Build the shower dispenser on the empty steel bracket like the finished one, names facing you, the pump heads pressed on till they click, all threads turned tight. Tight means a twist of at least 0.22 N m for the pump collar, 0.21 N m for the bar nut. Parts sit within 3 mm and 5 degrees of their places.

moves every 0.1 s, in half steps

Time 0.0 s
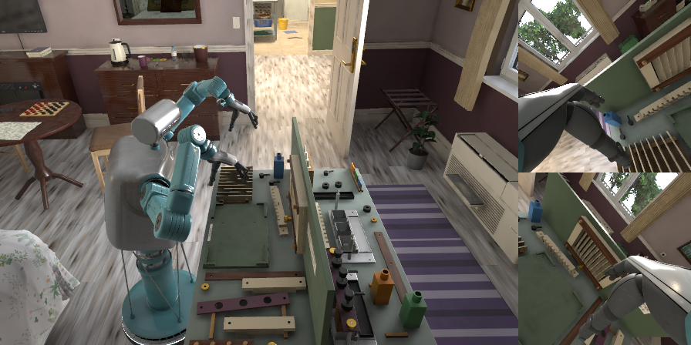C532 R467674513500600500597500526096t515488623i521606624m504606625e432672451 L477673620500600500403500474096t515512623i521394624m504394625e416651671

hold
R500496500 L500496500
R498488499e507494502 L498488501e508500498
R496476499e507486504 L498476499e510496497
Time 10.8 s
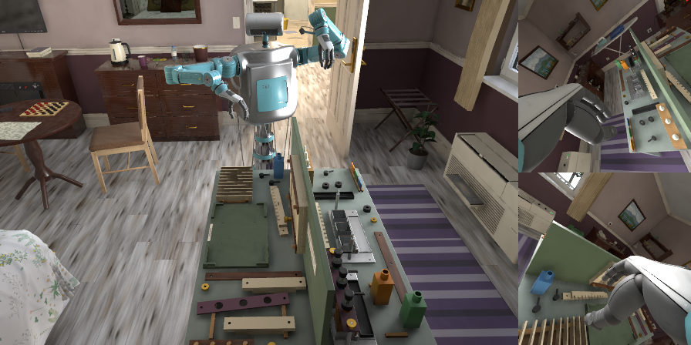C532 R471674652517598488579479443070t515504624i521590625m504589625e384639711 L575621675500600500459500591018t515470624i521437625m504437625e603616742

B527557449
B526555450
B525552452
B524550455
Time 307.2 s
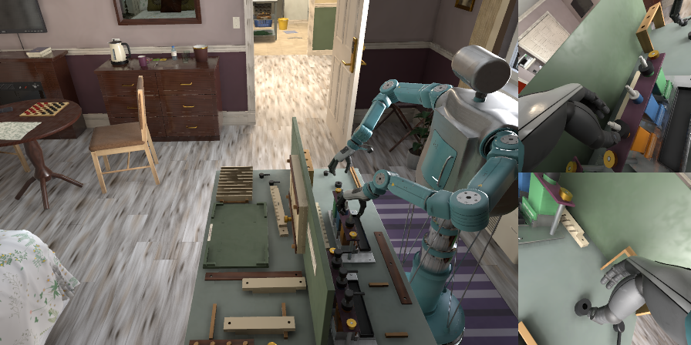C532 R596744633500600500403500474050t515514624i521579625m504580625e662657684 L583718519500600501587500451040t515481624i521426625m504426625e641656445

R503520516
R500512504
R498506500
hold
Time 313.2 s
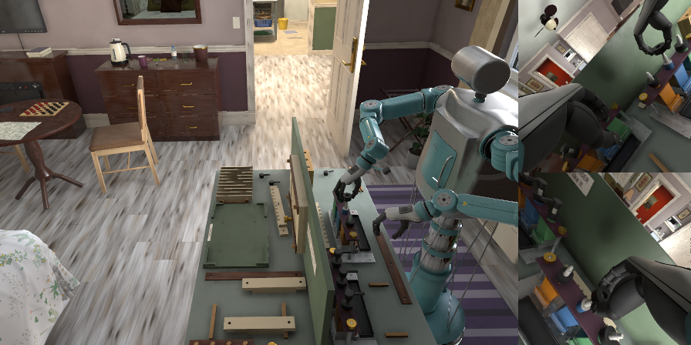C532 R583713539500600500404500473029t515524624i521567625m504569625e619657618 L601704475480598505595521475040t515481624i521426625m504426625e689643421

R500504500
R502512502
R504522502500500504500
R504532502501500516500
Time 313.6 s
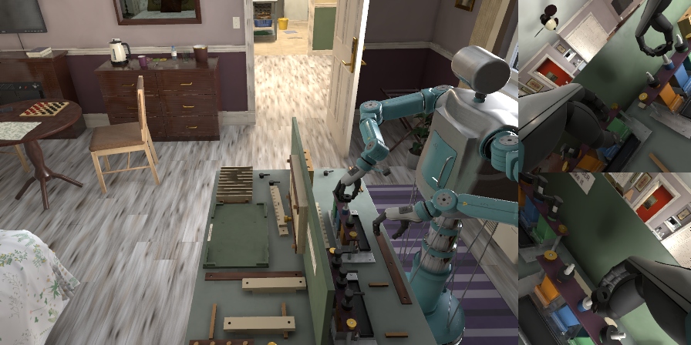C532 R583716539499600500404499474029t514524625i521567625m505569625e619659618 L601704475480598505595521475040t515481624i521426625m504426625e689643421

R506534499500500524500t501509498
R510530499500500522500e506516497
R510522499499500516500
R506514499501500510500
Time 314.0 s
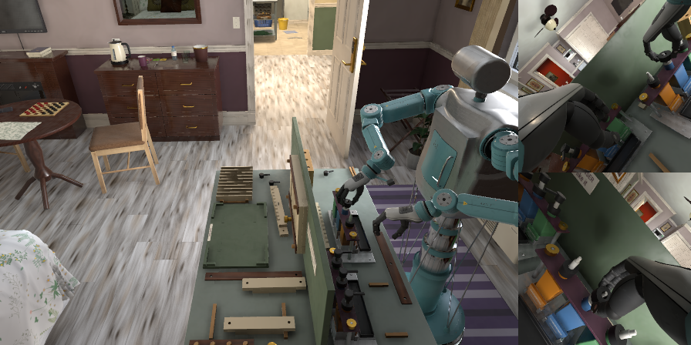C532 R584722539484599500405484473029t514524624i521567625m505569625e620663617 L601704475480598505595521475040t515481624i521426625m504426625e689643421

R498510500500500504500
R490504501
R488504501500500496500
R494506501501500490500t502509498
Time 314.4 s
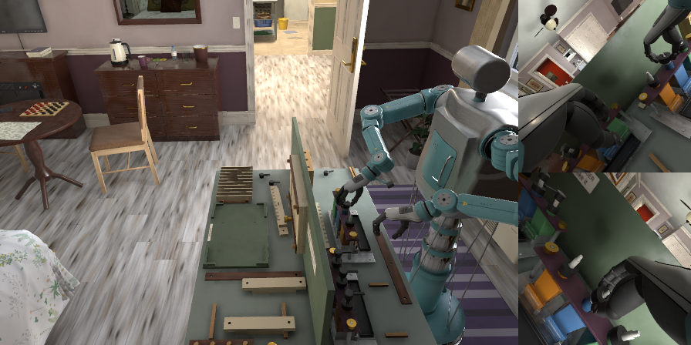C532 R583723539482598500405483473029t514524624i521567625m505569625e621663617 L601704475480598505595521475040t515481624i521426625m504426625e689643421

R500506500501500488500 L500500500
hold
R500500500
hold
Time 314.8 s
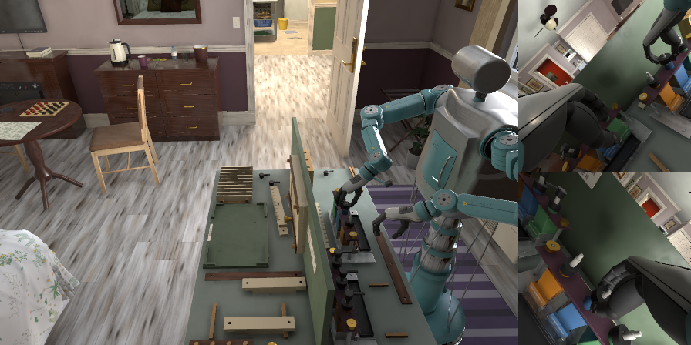C532 R583724539488599501404489474029t516524624i521567625m505568625e620663617 L602704475480598505595521475040t515481624i521426625m504426625e689643421

hold
R504504500500500498500
R508508499
R506510499
R502508500
